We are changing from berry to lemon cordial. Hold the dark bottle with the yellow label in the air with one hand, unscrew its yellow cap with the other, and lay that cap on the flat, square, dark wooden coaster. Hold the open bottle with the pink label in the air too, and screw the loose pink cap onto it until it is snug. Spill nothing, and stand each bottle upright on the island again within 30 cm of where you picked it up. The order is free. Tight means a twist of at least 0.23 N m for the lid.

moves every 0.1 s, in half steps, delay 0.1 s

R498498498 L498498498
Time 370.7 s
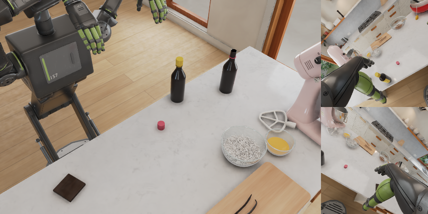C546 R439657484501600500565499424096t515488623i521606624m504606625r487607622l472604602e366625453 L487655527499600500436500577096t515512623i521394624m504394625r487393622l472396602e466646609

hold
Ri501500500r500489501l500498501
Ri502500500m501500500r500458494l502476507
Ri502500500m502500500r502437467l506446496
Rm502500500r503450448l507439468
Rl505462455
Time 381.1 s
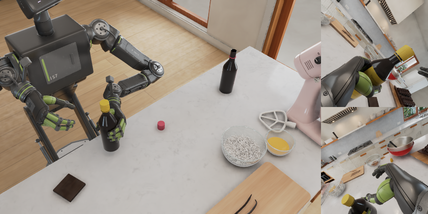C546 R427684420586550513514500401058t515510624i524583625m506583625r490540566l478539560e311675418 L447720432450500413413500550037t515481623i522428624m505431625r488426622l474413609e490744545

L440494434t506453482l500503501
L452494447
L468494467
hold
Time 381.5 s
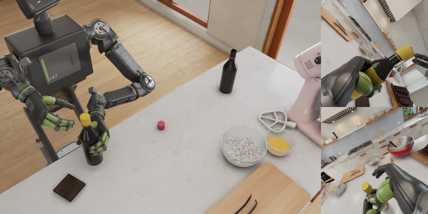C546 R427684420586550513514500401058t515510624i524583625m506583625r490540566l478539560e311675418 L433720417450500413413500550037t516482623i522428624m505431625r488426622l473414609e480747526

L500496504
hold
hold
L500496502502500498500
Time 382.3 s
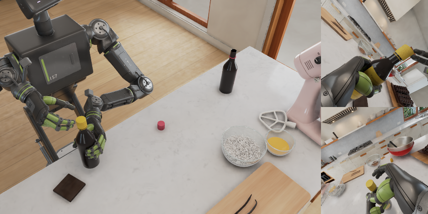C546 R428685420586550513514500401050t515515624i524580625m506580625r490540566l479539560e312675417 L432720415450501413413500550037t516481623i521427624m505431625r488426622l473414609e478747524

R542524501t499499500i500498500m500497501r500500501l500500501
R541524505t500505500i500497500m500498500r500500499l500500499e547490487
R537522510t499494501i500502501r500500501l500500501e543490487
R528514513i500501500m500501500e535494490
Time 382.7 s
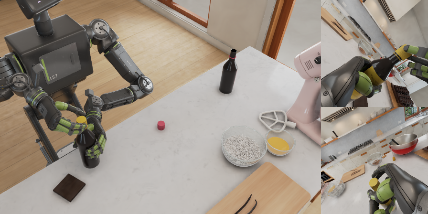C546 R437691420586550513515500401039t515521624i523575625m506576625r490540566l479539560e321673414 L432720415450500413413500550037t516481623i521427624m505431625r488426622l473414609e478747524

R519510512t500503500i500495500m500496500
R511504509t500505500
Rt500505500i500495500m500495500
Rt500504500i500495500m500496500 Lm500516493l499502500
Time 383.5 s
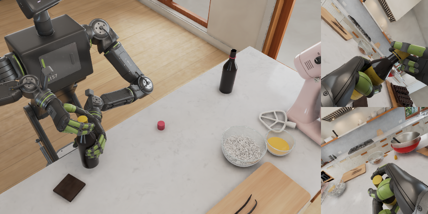C546 R441693421586550513514500401025t515527624i523566625m506568625r490540566l478539560e326672412 L432720415450500413413500550037t516481623i520427624m504431625r488426622l472416609e478747524

Rt500505500i500495500m500496500
Rt500504500i500495500m500496500
Rt500505500i500494500m500496500
Rt500505500i500494500m500496500
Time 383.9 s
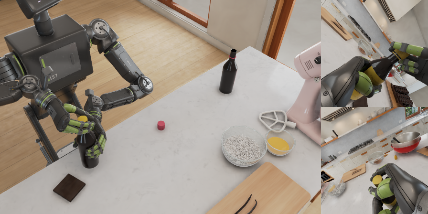C546 R441693421586550513515500401015t515532625i524560626m506563625r490540566l478539560e326672412 L432720415450500413413500550037t516481623i520427624m504431625r487427621l473417609e478747524

Rt500505500i500500499m500496500 Lt503453482
Rt500505500i500501499m500495500
Rt500500499m500495500
Rm500495500
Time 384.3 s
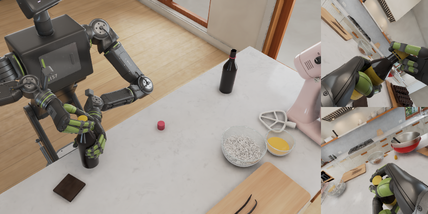C546 R441694421586550513515500401006t515537625i524558625m506558625r490540566l478539560e326672412 L432720415450500413413500550037t516481623i520428624m504431625r487427621l473417609e478747524

Rt499499500m500495500
Rt500501500m500499499
Rt502520493i498491497m500491495r500500499l501500498
Rt505537480i496482492m499483489r500500497l501500497
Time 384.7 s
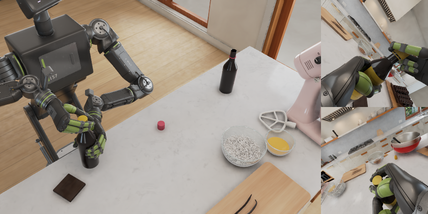C546 R441694421586550513515500401006t515536624i524559625m506555626r490540566l478539560e326672412 L432720415450500413413500550037t516481623i520428624m504431625r487426621l473417609e478747524

Rt507545469i496477488m498477484
Rt506540473i497480490m498479486r500500497l501500497
R501498506500496500500t505537475r500501498
R499498508502476500500r500501498l500500498
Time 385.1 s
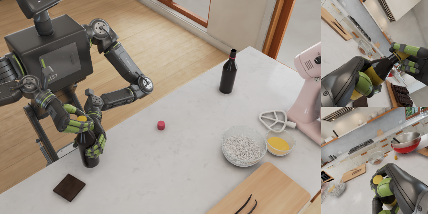C546 R441694421586550512515500401000t517545621i522553623m506551623r490542563l479539557e326672412 L432720415450500413413500550036t516481623i520428624m504431625r487427621l473417609e478747524

R497498508502456500500m498482488r500501498l500500498
R495496507502446500500t504537475r499501498l500500498
R493494507502446500500t502531481i498484492m499485491r499500498l500501498 Li500526493l500502500
R495492507502450498500t500528484i498485493m499487493r500499499l500501498
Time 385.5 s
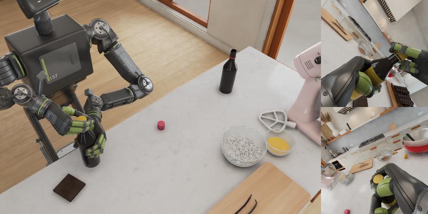C546 R441694423578551535541500409000t518545621i522554623m506550622r490545559l479539554e318676414 L432720415451501413413500549035t515480623i520429624m504432625r487428620l473416609e478747524

R499492506500456498500t501532480i499481491m499485492r500499499l500501498
R499492506500458498500t502537475i499479489m499483489r500499499 Lt505455483l500504501
R499494506502454498500i497481489r500499499l500501499e516538486
R497492506502452498500m499484490e532558478
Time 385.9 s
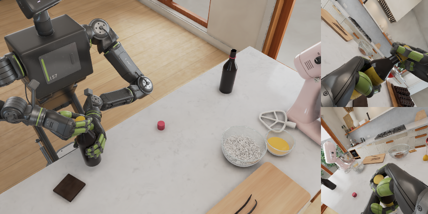C546 R439694423563551559568501427000t519545621i523553623m505549622r490544556l479540551e316678414 L432719415452501412412500548034t515480623i522429624m504432624r488429620l473416609e478747524

R495492509500448498500i496481490m499486492l500501500e542558477
R495492507500436498500t499536475i496480489e562546477
R493492507502422498500e594538473 Le504500504
R493486505502414498500
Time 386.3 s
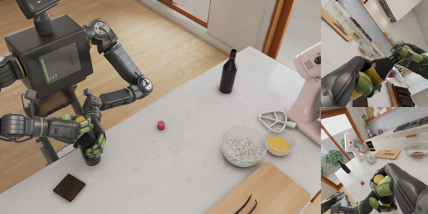C546 R437695424537551578590501457000t520546621i523554623m506549621r490544555l478541551e324689410 L432720415452502412412500548034t516479623i522429624m504433624r488429620l473416609e478747523

R494488503502412498500t499536475i495481490e643520483
R496494502502438500500i495482491e612516493
R496492504502472502500 Lt501456484r501506499l501502500
R493490507500492502500t500535476i495482490
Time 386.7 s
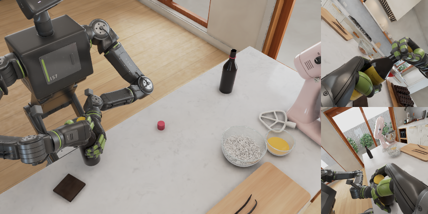C546 R434694424491550586599499511000t518546621i524553623m506548622r490545557l478542551e348694407 L432720415451501413413499549033t517479622i521429624m504434624r488430620l473417609e478747524

hold
R498498504500500500500
Rt499536476i495483491
hold
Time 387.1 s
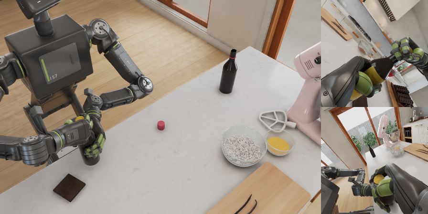C546 R433694424489550586599498514000t518546621i525552623m506548622r490545557l478542551e349694407 L431719415451501413413499549033t517479623i522429624m504434624r488430620l474417609e478747523

Rm499486492
Ri496481489
Ri497480489
R498498504500500500500i496481489
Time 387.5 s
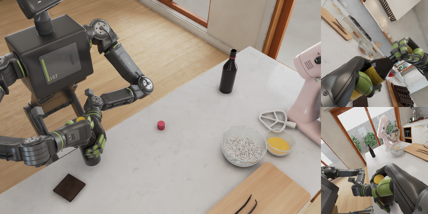C546 R434694424489550586599498514000t517545621i523553623m506548622r490545557l478542551e349695407 L432720415451501413413499549033t516479622i522429624m504434624r488430620l473417609e478747524

R500498504t499535476i496482490
Rt498534476i497483491
Rt498534475i496484490
Rt498533475m499487492
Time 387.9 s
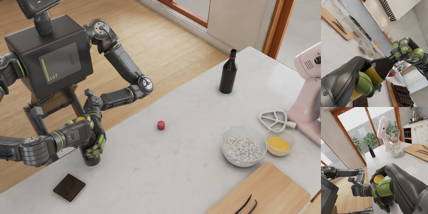C546 R434695424489551586599498514000t517545621i522553623m506548622r490545557l478542551e349695407 L432720415451501413413499549033t516479622i521429624m504434624r488430620l473417609e478747524

Rt497517489i501492496m499494496
Rt499497500i501504502m500500501r500500501
Rt499494500i501507502m500503500r500500501
Rt498493500i501508502m500504500r500500501
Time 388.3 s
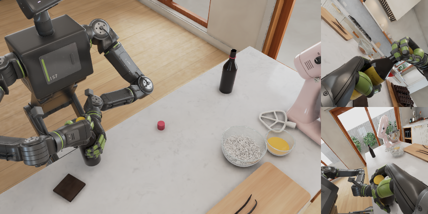C546 R434694424489550586599498514000t517543620i524553623m505549623r490545557l478542551e349695407 L432720415451501413413499549033t516479622i522429624m504433624r488430621l473416609e478747524

Rt498487501i500513501m500515500r500499502l500499501
Rt499479503i500517502m501526501r500497504l500499503
Rt499483503m501526501r500498504l500499503
Rm501512501r500497504l501498506
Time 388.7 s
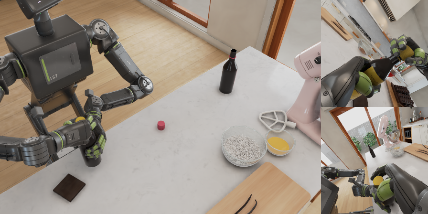C546 R434694424489550586599498514022t515529622i524568625m505564623r490543559l478541552e349695407 L432720415450501413413500550033t514479622i522429624m504433624r488430621l473416609e478747524

Rt500497501i500502500m500501501r500498503l500500503
Rm500496501r500498503l500500503
R500496504494512503500t500495501i500505500m500503501r500500502l500500502
R502492502488534503500r500500502l501499502
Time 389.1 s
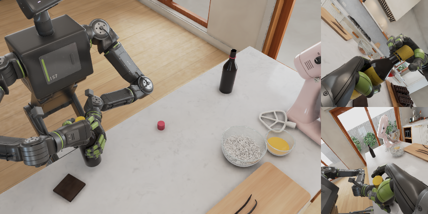C546 R434694424489550586599498514041t515519624i524575626m506575625r490540564l478540557e349695407 L432720415450500413413500550033t514479622i522429624m504433624r488430621l473416609e478747524

R500490500478558505500l501500501
R500494500471580507500t501499500i500501499m500501500l501500501
R502496504469586510500
R503496506473578511500e438440521
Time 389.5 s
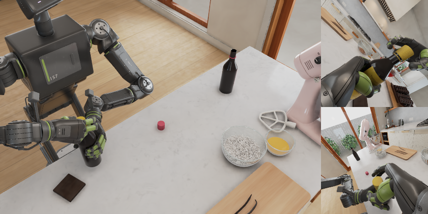C546 R436694423520563576596502474050t515514624i524579626m506580625r490540566l479539559e333690408 L432720415450500413413500550033t514479622i522429624m504433624r488430621l473416609e478747524

R505496505478572515500 Lt505456484r500507498
R504496504480572518500
R504496502482574522500
R502496498485578524500
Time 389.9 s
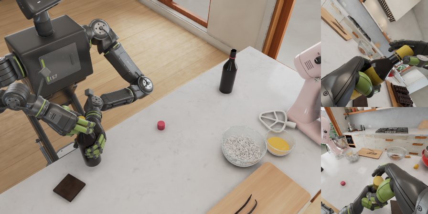C546 R437694422546578543567501426050t515515624i524579625m506579625r490540566l479539559e324677412 L432720415450500413413500550033t514479622i522429624m504433624r488430621l473416609e478747524

R502494498487586530500
R502492500492592533500
R502490500496594537500e637412538
R502492502502594538500e630406563
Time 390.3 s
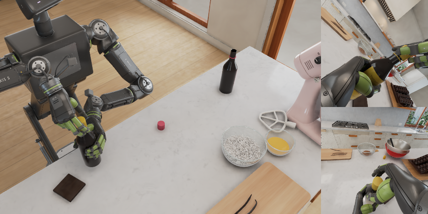C546 R437693420545589506509502400050t515515624i524579625m506579625r490540566l479539559e343660415 L432720415450500413413500550033t514479622i522429624m504433624r488430621l473416609e478747524

R500492502508596537500e621400589
R498492502514594533500e612416602 Lt506456484
R498488500519594528500e609454590
R500488500521586524500e597498559
